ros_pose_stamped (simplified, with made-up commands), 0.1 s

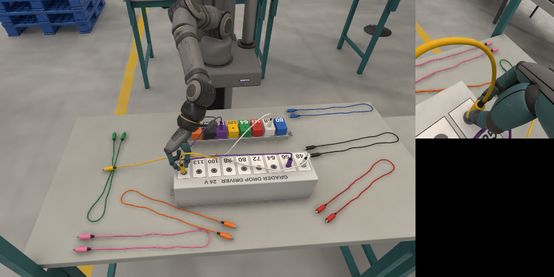R 658 -152 130, 27 16 -95, 34 -94 -6, 2, tips 13 29 104, 13 50 105, 6 36 55. Base. Camera 1148 -104 748, -69 4 -72, 7 100 -1
pose: {position: {x: 0.6576, y: -0.1520, z: 0.1304}, orientation: {x: -0.973, y: -0.168, z: -0.149, w: 0.059}}
gripper: {position: 0.0017}
thumb: {thumb_x: 0.0127, thumb_y: 0.0290, thumb_z: 0.1040}
index: {index_x: 0.0132, index_y: 0.0502, index_z: 0.1046}
middle: {middle_x: 0.0056, middle_y: 0.0364, middle_z: 0.0551}
base: {forward: 0.0000, left: 0.0000, turn_left: 0.000}

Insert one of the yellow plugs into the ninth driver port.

pose: {position: {x: 0.6571, y: -0.1514, z: 0.1302}, orientation: {x: -0.973, y: -0.168, z: -0.149, w: 0.059}}
gripper: {position: 0.0000}
thumb: {thumb_x: 0.0148, thumb_y: 0.0461, thumb_z: 0.0972}
index: {index_x: 0.0161, index_y: 0.0347, index_z: 0.0983}
middle: {middle_x: 0.0056, middle_y: 0.0364, middle_z: 0.0538}
